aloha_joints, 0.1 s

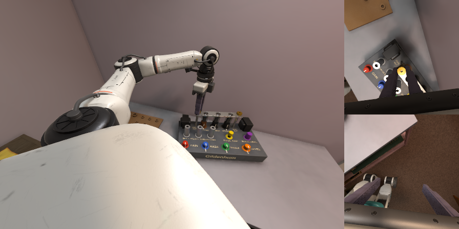R joints 110 63 -77 123 -65 110 -114, 330 -260 1093, 0 0 -100, 0 -100 0, 128. L joints 91 71 -82 94 -89 98 -36, 452 425 971, 0 0 -100, 86 50 0, 24. Torso joints 359. Base. Head 62 40. Camera 110 75 1337, 36 68 -64, 88 -47 0
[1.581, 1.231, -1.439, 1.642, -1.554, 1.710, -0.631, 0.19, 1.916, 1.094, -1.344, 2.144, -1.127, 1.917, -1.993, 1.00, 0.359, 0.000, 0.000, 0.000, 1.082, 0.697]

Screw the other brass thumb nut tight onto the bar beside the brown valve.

[1.565, 1.230, -1.422, 1.641, -1.560, 1.714, -1.093, 0.00, 1.916, 1.093, -1.345, 2.144, -1.127, 1.917, -1.993, 1.00, 0.359, 0.000, 0.000, 0.000, 1.081, 0.697]
